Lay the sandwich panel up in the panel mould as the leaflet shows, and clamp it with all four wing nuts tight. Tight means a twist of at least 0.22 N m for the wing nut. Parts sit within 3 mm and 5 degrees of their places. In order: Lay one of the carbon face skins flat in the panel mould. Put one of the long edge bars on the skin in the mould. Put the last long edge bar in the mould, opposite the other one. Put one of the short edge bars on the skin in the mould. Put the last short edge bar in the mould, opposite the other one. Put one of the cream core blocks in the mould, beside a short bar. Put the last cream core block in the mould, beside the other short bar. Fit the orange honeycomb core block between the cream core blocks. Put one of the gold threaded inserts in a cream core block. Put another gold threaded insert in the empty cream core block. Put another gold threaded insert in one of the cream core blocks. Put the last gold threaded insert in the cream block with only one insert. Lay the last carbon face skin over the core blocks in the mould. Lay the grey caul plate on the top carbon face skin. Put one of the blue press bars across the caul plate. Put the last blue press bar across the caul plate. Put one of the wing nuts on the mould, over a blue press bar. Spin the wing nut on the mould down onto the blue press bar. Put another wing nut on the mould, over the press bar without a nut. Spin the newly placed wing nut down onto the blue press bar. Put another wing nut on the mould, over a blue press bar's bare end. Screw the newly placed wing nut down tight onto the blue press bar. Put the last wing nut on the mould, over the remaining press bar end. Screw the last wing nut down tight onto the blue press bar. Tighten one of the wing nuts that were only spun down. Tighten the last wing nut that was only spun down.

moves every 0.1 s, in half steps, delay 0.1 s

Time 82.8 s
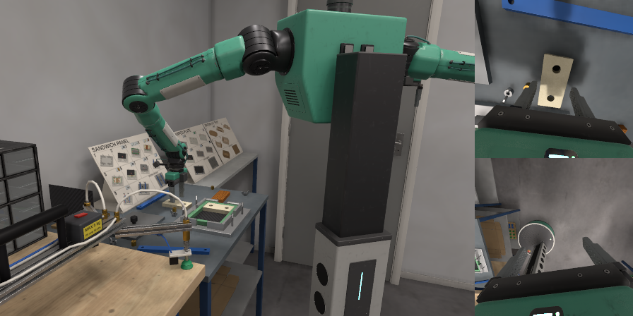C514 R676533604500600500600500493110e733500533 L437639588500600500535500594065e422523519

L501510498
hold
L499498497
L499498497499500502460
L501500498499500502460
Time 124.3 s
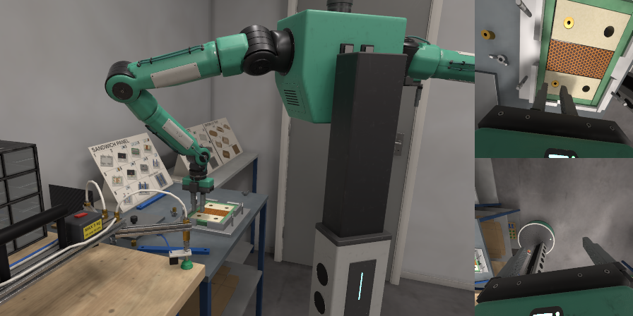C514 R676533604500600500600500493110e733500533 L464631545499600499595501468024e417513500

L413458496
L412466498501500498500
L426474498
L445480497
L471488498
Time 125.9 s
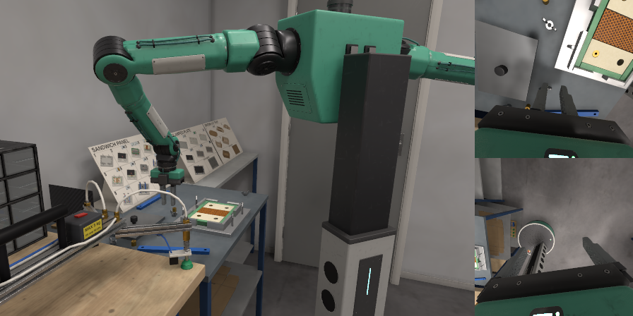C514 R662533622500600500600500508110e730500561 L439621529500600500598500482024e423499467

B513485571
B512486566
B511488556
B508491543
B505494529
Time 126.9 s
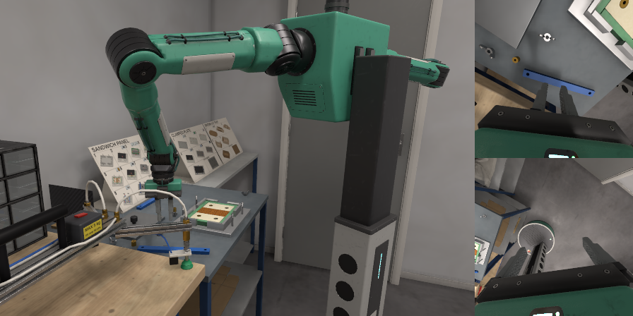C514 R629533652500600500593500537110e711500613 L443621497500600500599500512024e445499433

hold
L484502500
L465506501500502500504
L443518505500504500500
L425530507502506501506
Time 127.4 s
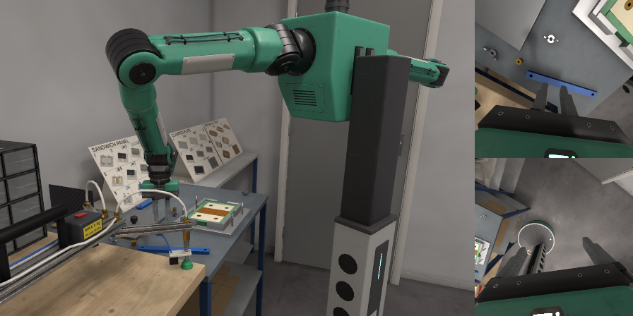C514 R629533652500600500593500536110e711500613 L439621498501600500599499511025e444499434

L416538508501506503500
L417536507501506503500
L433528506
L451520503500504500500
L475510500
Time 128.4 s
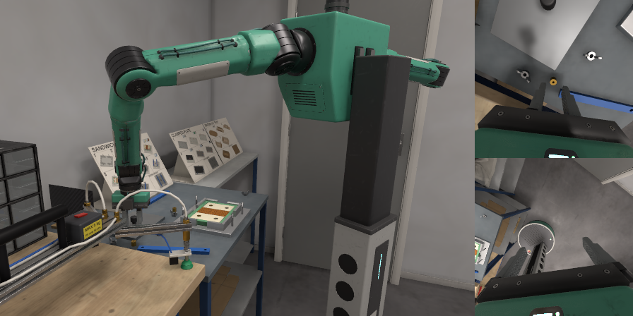C514 R629533652500600500593500536110e712500613 L416632501500600500600500505031e440507445

L502542492
L503542495
L502534496
L503522499
L501508498
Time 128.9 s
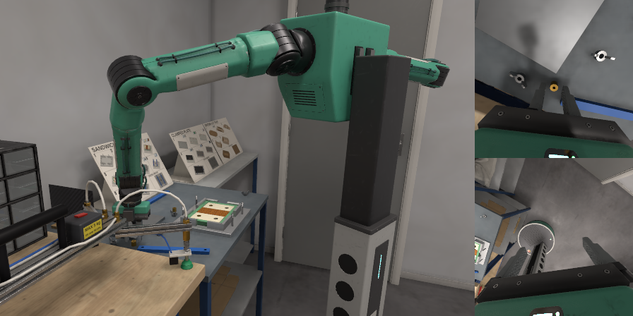C514 R629533652500600500593500536110e712500613 L416642500500600500600500505031e439512449

hold
hold
L501498498500500500469
hold
hold
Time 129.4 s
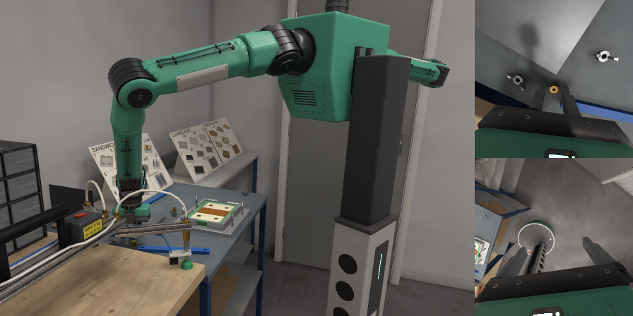C514 R629533652500600500593500536110e712500613 L416643499499600500600501505021e439513449

hold
hold
hold
L504470502
L512444507500502500500e501462478
L542440523504512497500
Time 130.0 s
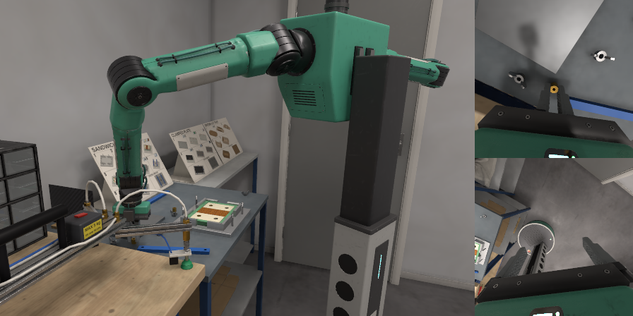C514 R629533652500600500593500536110e712500613 L416639500499600500600501505014e439512448

L576456544507520495500
L596470557510526494500
L602476560510528494500
L603480561512528495500
L603482561512528495500
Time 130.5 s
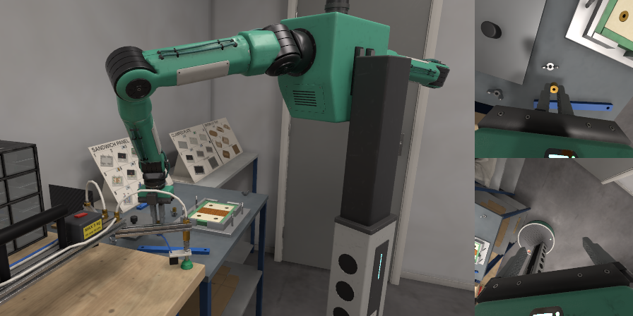C514 R629533652500600500593500536110e711500613 L437629513504600507599498484014e440507445

L603482561512528495500e491512525
L603480561514528496500
L602480560514528496500
L602484560513528498500
L600494559513528498500
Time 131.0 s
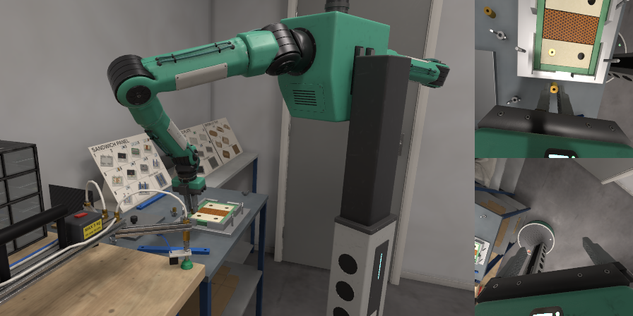C514 R629533652500600500593500536110e711499613 L464625529510598516591498459014e438511450

L596510555513526498500e494546553
L568530537510518499500e495542550
L535544519505510498500e500538537
L512536507503504499500
L503518499
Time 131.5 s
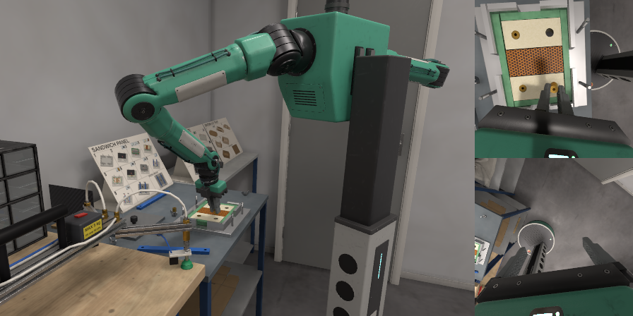C514 R629533652500600500593500537110e711500613 L481631540514597521583500444014e437522462

L499506497
L499504497
L501502498
hold
hold
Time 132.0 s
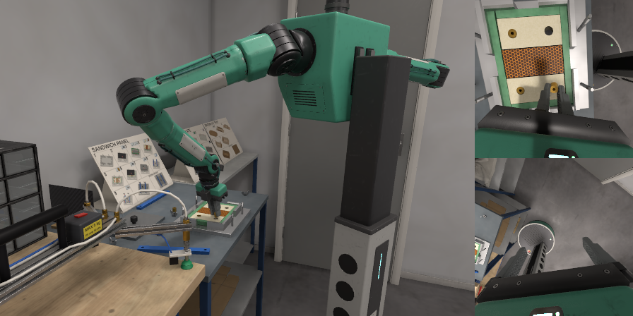C514 R629533652500600500593500536110e711500613 L482633540514597522583501444014e438524463

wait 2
L498498495
L496498491501498503500
hold
L500500496
L501504498
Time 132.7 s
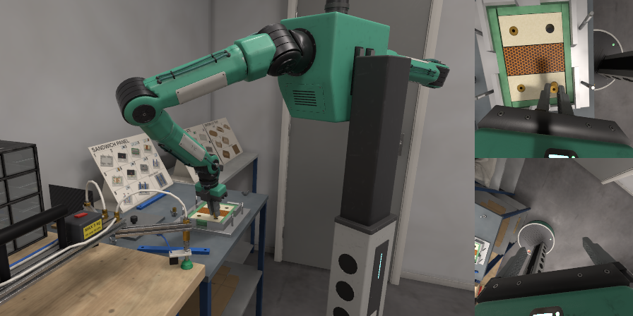C514 R629533652500600500593500536110e711500613 L481633539513597522584502445014e438524462

L501508498
L501510498
L501508498496500503500
L501506498486500508500
L503504499479500514500
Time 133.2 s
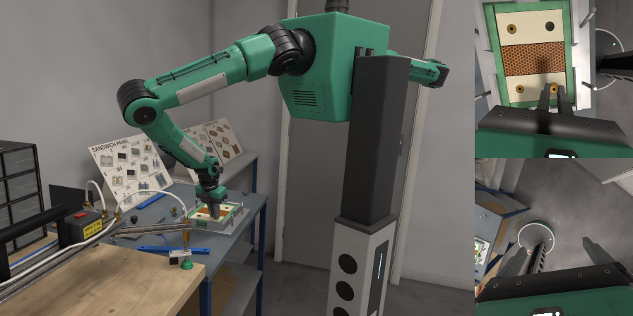C514 R629533652500600500593500536110e711500613 L481635539512597521584502445014e438525463

L502504501479500514500
L502504501482500513500
L501502498483500511500
L501502498486500508500
L499504497493500505500
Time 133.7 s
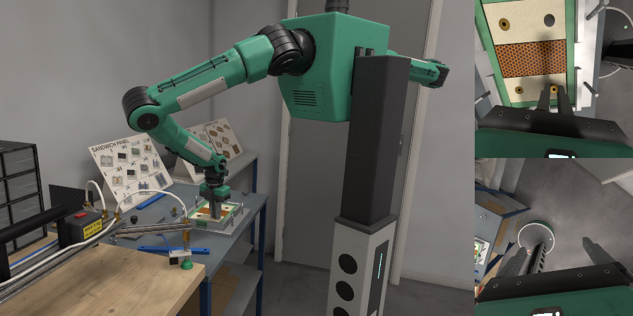C514 R629533652500600500593500536110e711500613 L481637539501600504584501445014e438530472

L499504497
hold
hold
L501500498
L502498496500500500510
hold
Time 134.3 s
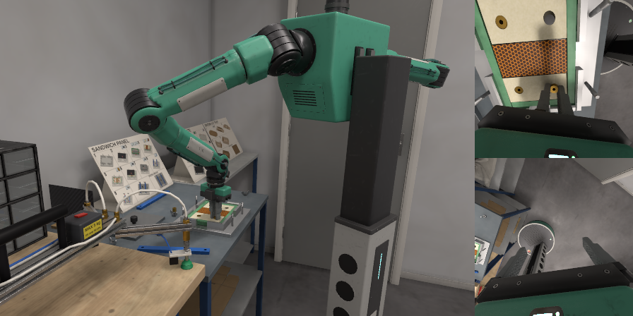C514 R629533652500600500593500536110e712500613 L481637539499600501584501445017e438531475

hold
hold
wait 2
L498476499e493484501
L491456504
L467458523500496500500
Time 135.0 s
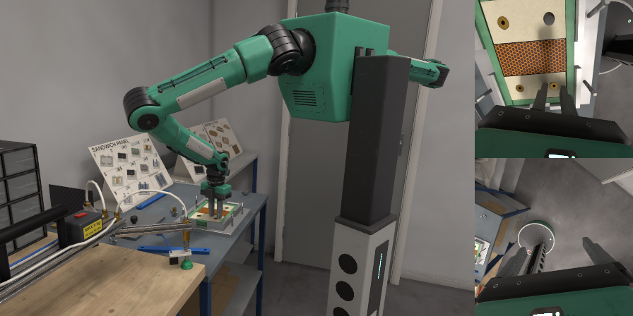C514 R629533652500600500593500536110e712500613 L481634539499600501584501445024e437530474

L442474543500494500503
L424488556500494500500
L419496561500496500500
L418500558500496500500e491488538
L418500558500494500503
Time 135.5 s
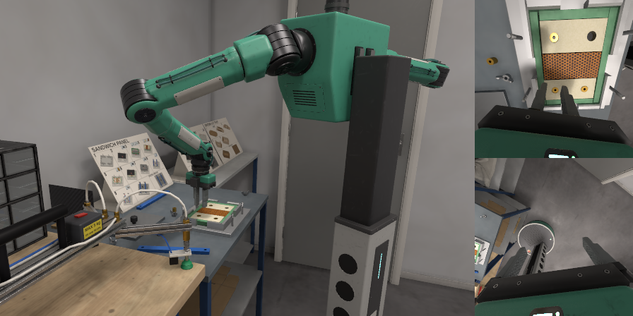C514 R629533652500600500593500536110e711500613 L464629552499600500586501449027e435525478

L420498559500494500500
L420498559500494500500
L421500557500494500500
L425502554
L438508542502496501500
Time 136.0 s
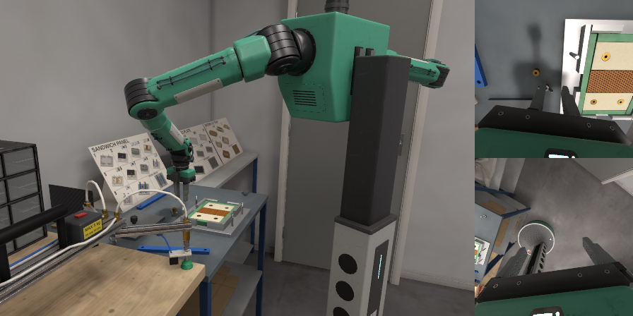C514 R629533652500600500593500536110e712500613 L443629568500600499589500454030e434524489

L459512530502496501503
L479508514
hold
hold
hold
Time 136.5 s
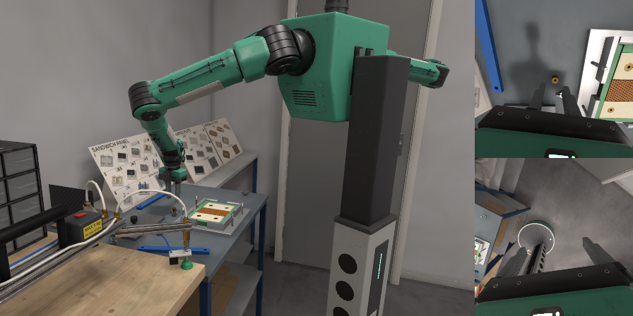C514 R629533652500600500593500536110e712500613 L435631574500600500589500455033e435526495

hold
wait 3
L500500496
hold
hold
hold
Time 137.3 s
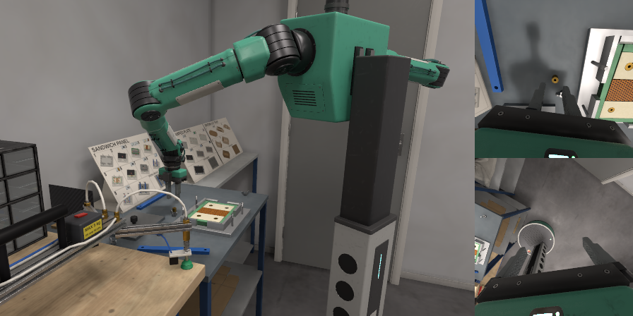C514 R629533652500600500593500536110e712500613 L435631573500600500589500455033e435526495

L504514497
L505532498
L505542498500502500500e510518524
L504542497
L501534498
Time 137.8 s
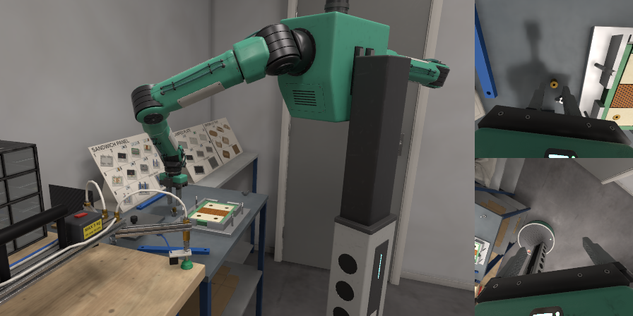C514 R629533652500600500593500536110e712500613 L436638573500600500589500454033e436529497

L501522498
L499508497
hold
hold
L501498498500500500467
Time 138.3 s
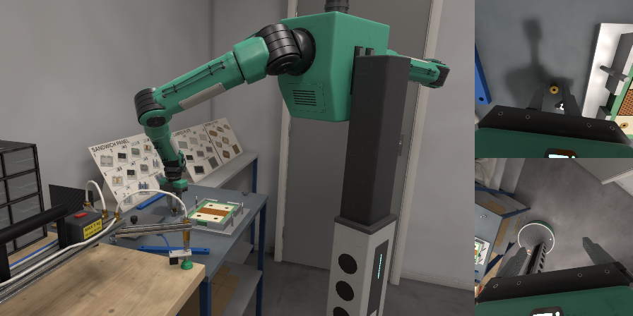C514 R629533652500600500593500536110e712500613 L436643573500600500589500454033e437531499

hold
hold
hold
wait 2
L499476497
L502450496500498500500
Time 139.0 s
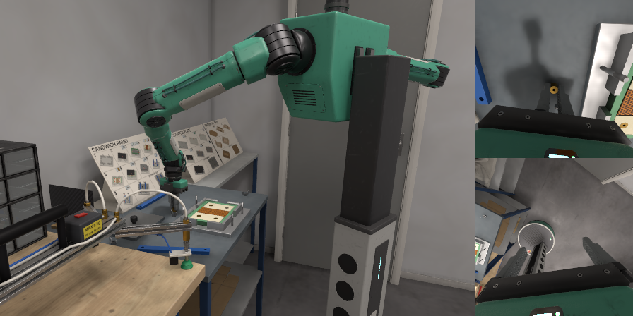C514 R629533652500600500593500536110e712500613 L436643573500600500589500454014e437531499

L506422497500492500500
L518412496502484501500
L546428491502460505500
L575458488504436509500
L592486486506420510500
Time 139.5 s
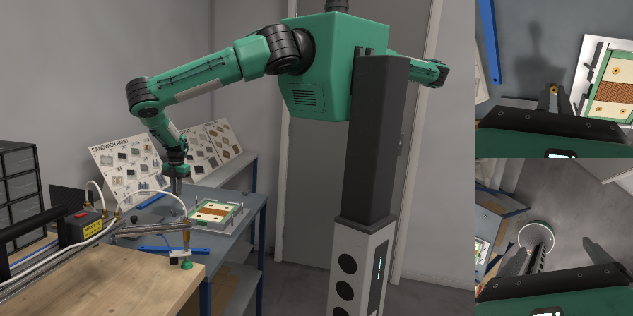C514 R629533652500600500593500536110e712500613 L441625573498600501595502468014e433523492

L595502486509416509500
L596510487511416508500
L596512487513416509500e524552502
L595510486516414509500e529558505
L596510487516414509500e535564503
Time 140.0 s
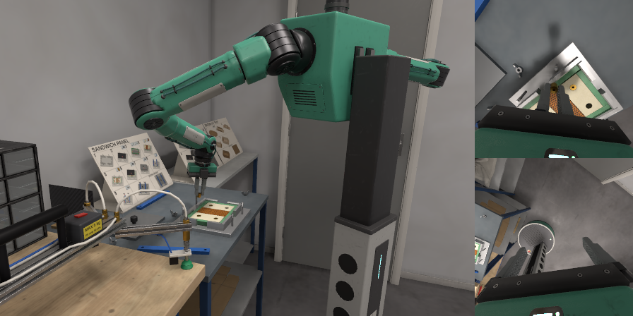C514 R629533652500600500593500536110e712500613 L465625569487599504591510541014e437533489

L595512486519416508500
L589516487519422506500
L570520488516438504500
L548522492511458504500
L523518495506478501500
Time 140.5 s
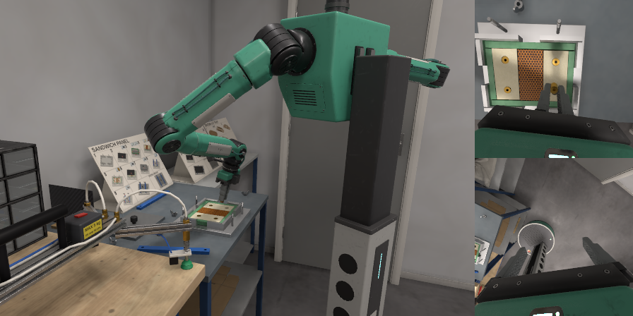C514 R629533652500600500593500536110e712500613 L488629566477597508541503591014e449550489

L506512497
L499506497
L499504497
hold
hold
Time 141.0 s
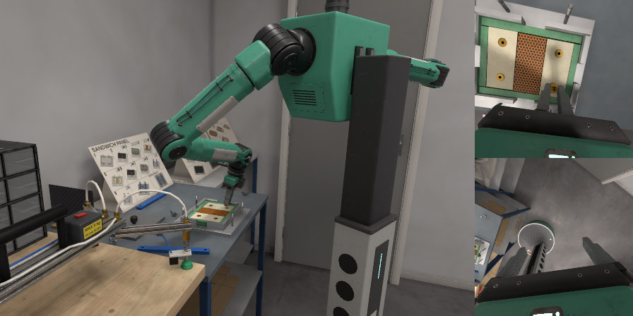C514 R629533652500600500593500536110e711500613 L491632566476597508532500595014e452554489

hold
hold
L499500497
L500502496502500501500
L503504495503498504500
L502508496
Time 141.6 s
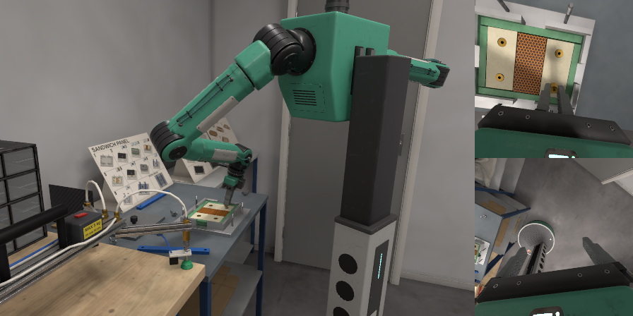C514 R629533652500600500593500536110e712500613 L491633566475597508532500595014e452554489

L502510496
L499510497501500498500
L499508497498500495500
L497506496496500486500e489488503
L498504499494500478500
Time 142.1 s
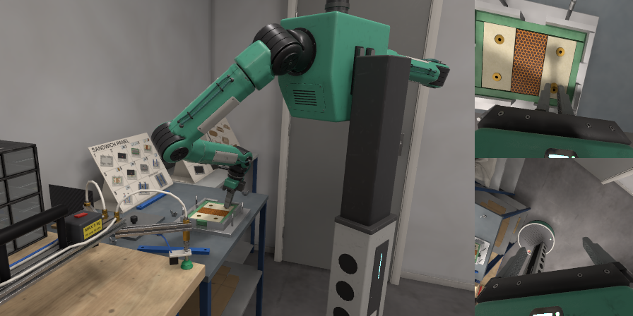C514 R629533652500600500593500536110e712500613 L491636566477597508531500595014e453555489

L498502499493500476500
L498502499493500476500
L499504497494500481500
L499502497494500485500
L499502497498500492500
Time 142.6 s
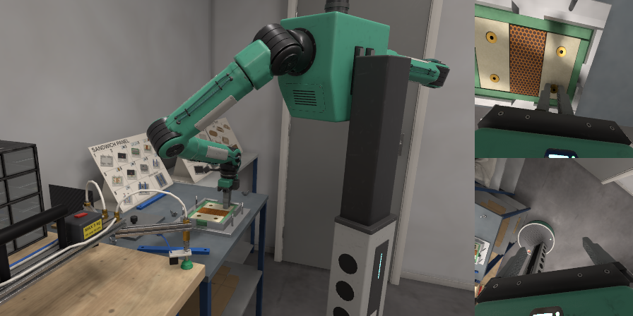C514 R629533652500600500593500536110e712500613 L491637566497600501532500595014e450552488

L499504497
hold
L500502496500500500500
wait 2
L499500497
L498498499502500501510
hold
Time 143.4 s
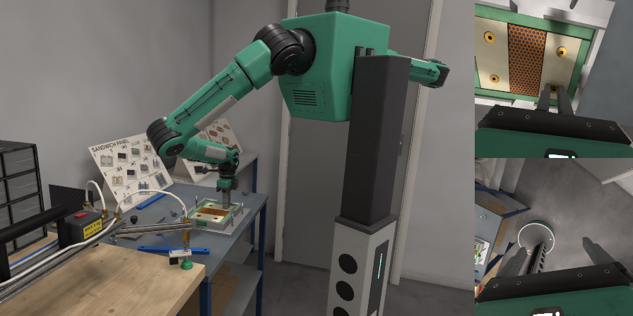C514 R629533652500600500593500536110e712500613 L491637566499600501531500595014e450551488

hold
hold
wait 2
L497472496
L486446492
L451442485
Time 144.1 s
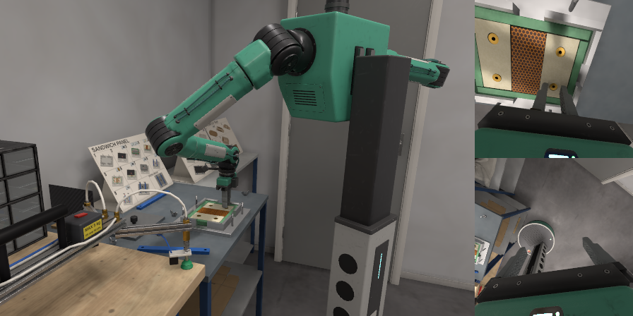C514 R629533652500600500593500536110e712500613 L490633566499600501531499595024e449551488

L417454477
L397462471
L393464471e469440456
L394466469498500499500
L395464472
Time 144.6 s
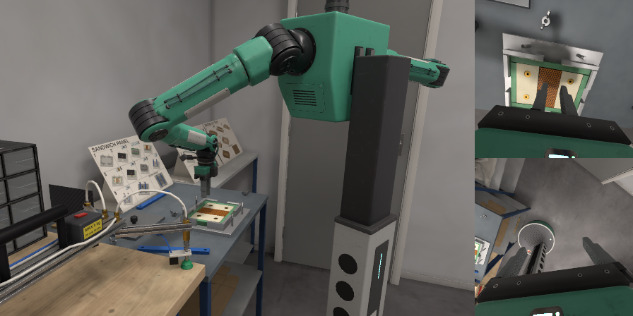C514 R629533652500600500593500537110e712500613 L467622560499600501532499595024e441538477

L395464470
L395464470
L395464472
L395466470
L395466470
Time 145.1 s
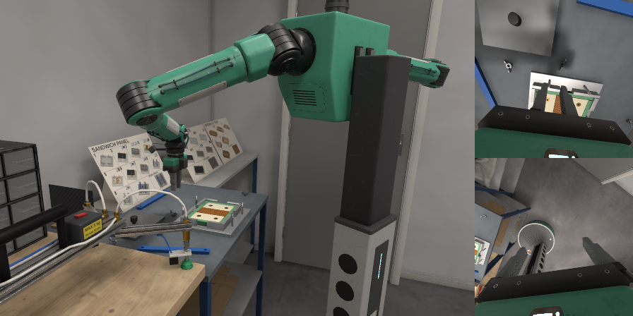C514 R629533652500600500593500536110e712500613 L439613553499600501532500595024e437525466

L395464472
L395464472
L395464472e492470493
L395464470
L395464470
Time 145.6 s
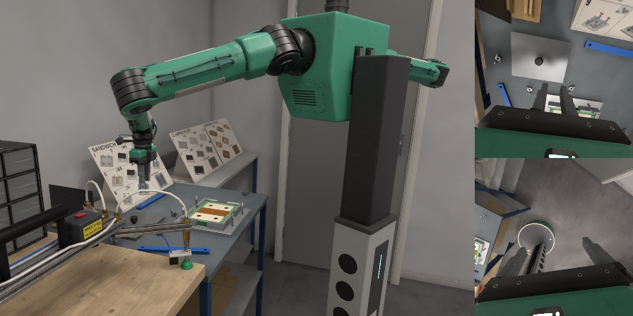C514 R629533652500600500593500536110e712500613 L411603546499600501532500595024e436517461

L395464470
L395464472
L395464472
L397464471
L396462473
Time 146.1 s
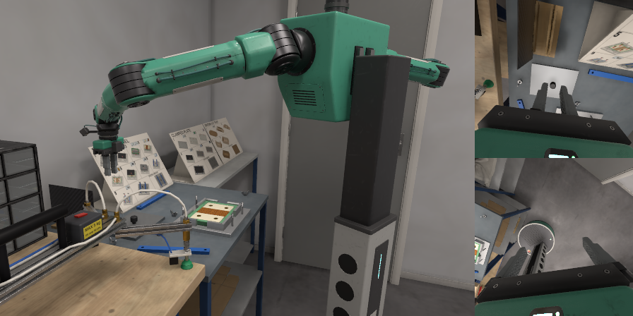C514 R629533652500600500593500536110e712500613 L383594539500600501532499595024e434514463

L395464470
L395462472
L398464474
L415470476
L436476483498500504500
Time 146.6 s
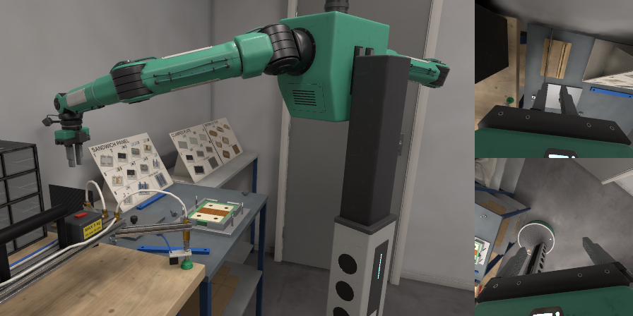C514 R629533652500600500593500536110e712500613 L354585531501600501532499595024e430512480

L465484490
hold
hold
hold
hold
